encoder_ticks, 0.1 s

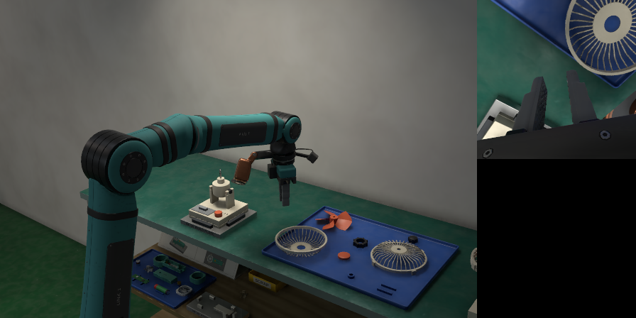R joints -7 8 95 1 77 -143, 725 94 118, 0 0 -100, -50 -87 0, 24. Camera -291 -1006 863, 57 73 -38, 78 -63 -5
1965,2141,3130,2055,2921,423,24

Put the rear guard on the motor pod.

1995,2154,3152,2054,2886,376,24
